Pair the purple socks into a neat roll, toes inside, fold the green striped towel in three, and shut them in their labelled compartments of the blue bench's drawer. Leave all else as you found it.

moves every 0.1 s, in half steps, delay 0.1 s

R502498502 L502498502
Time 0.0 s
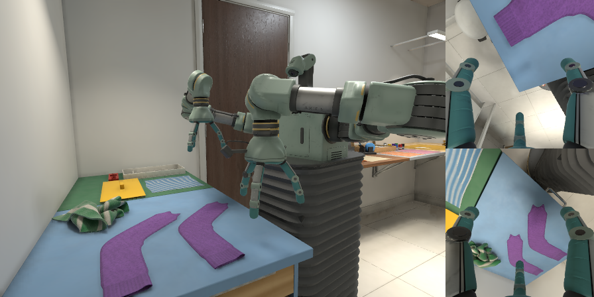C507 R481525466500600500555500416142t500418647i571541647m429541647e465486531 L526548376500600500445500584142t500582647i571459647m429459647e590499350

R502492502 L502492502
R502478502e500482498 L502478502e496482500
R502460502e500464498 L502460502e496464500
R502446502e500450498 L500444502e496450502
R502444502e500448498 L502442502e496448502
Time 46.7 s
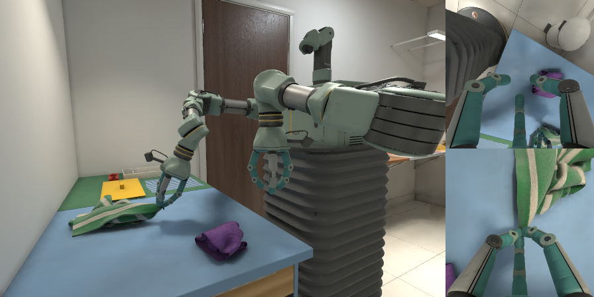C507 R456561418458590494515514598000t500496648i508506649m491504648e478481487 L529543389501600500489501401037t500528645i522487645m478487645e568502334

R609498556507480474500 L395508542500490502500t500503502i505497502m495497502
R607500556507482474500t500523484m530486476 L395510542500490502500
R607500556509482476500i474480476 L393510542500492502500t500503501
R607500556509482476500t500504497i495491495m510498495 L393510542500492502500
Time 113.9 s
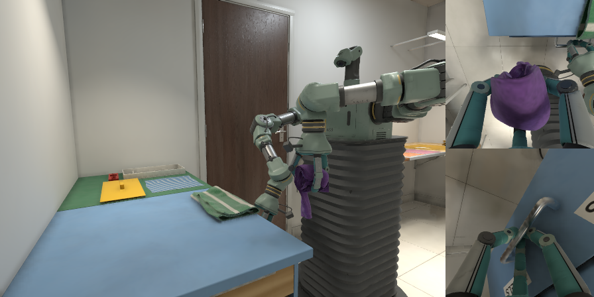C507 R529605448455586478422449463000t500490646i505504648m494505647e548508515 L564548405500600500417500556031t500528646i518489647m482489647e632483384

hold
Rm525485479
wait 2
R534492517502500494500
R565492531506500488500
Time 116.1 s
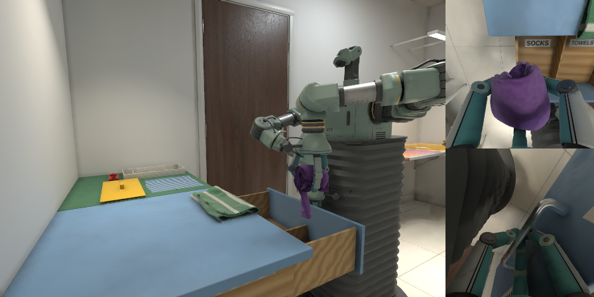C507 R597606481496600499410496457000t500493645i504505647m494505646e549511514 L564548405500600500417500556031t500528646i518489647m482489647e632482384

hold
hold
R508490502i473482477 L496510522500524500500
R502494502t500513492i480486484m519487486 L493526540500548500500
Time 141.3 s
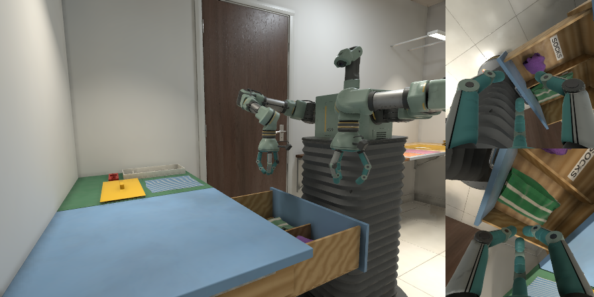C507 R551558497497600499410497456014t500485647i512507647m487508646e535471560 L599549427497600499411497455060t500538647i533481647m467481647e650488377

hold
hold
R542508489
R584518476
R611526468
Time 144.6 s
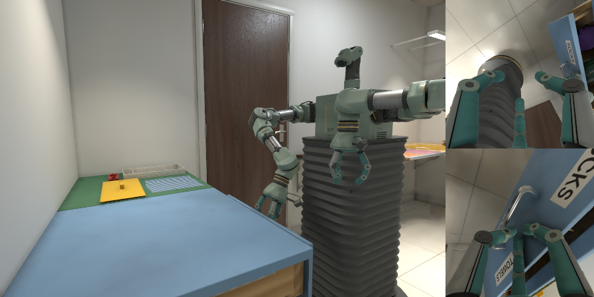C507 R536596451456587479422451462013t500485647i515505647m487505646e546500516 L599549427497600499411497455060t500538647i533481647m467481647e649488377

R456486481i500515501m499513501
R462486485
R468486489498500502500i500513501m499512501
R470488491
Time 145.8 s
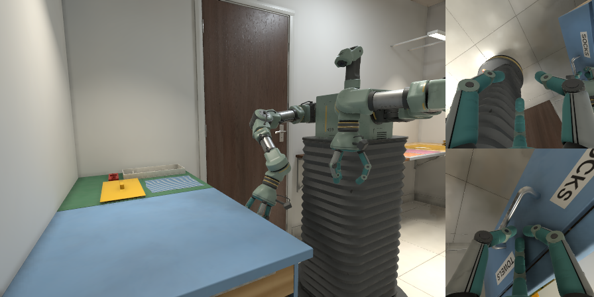C507 R527596447455587479422451462014t500485647i513507646m487507646e547502515 L599549427497600499411497455060t500538647i533481647m467481647e649488377

hold
R502480508
R526470519t500496500i505515502m496513502
R553456537500500498500t500487500i514518501m487516502e484458520
R571450554500500496500t500485500i517517499m484510500e483454524
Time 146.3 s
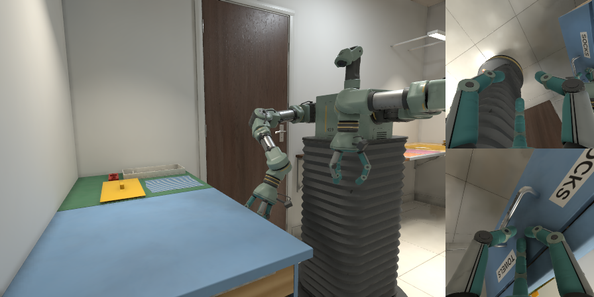C507 R530593448455587478422450462025t500483647i514517648m485517648e545497517 L599549426497600499411497455060t500538647i533481647m467481647e649488377

R568444571504500492500t500489500i511499499m490499499
R552440581506500488500i504492499m497494498
R534438589508502484500i500489500m500493499
R526438591508502482500
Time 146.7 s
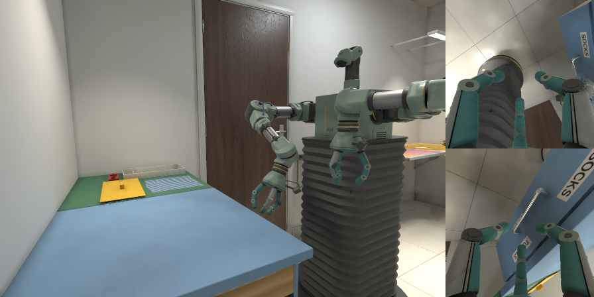C507 R540584459459589480420454461049t500470647i527521647m473519647e542489522 L599549427497600499411497455060t500538647i533481647m467481647e649488377

R522438592508500482500
R522438592510500482500m501499500
R522438594510500482500
R522438592510500482500
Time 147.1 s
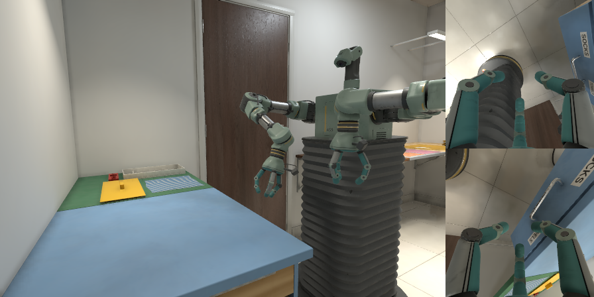C507 R545572478470594485415467459045t500470647i526516647m474515647e537475541 L599549427497600499411497455060t500538647i533481647m467481647e649488377

R522442588508500484500
R520450576508500486500
R513468550504500490500
R506484522
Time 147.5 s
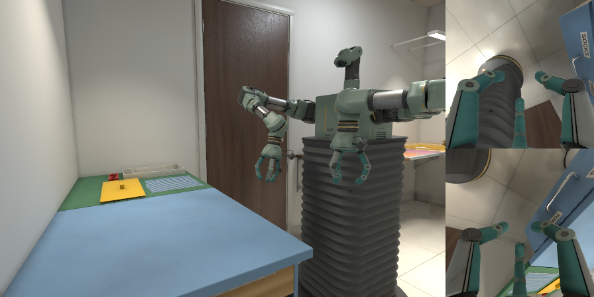C507 R549562494480597490412477458044t500470647i526515647m474515647e536467555 L599549427497600499411497455060t500538647i533481647m467481647e650488377

hold
hold
hold
hold
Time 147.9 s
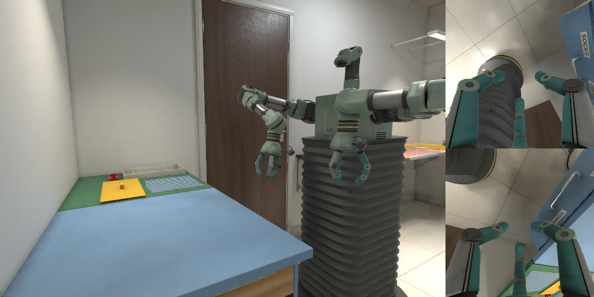C507 R550561495481598490412478458044t500470647i526515647m474515647e536467555 L599549427497600499411497455060t500538647i533481647m467481647e650488377

hold
R500498504
R498500504
hold
hold
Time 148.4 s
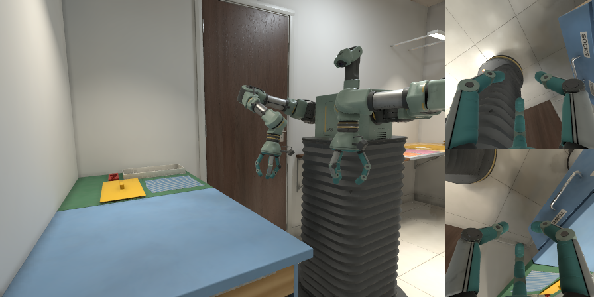C507 R549561495481598490412478458044t500470647i526515647m474515647e536467556 L599549427497600499411497455060t500538647i533481647m467481647e649488377

hold
hold
hold
hold
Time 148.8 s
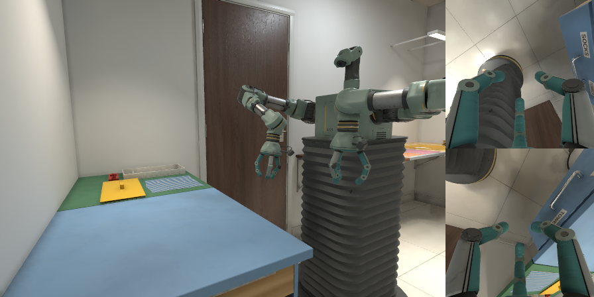C507 R549561495481598490412478458044t500470647i526515647m474515647e536467556 L599549427497600499411497455060t500538647i533481647m467481647e649488377

hold
hold
hold
hold
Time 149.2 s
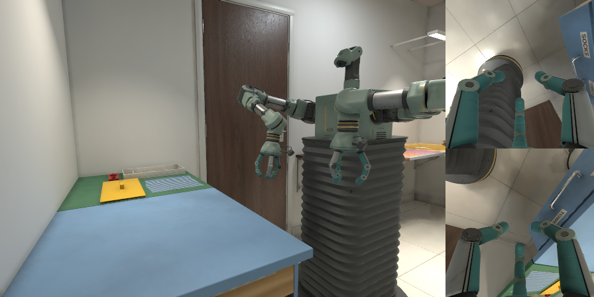C507 R549561495481598490412478458044t500470647i526515647m474515647e536467556 L599549427497600499411497455060t500538647i533481647m467481647e649488377

done
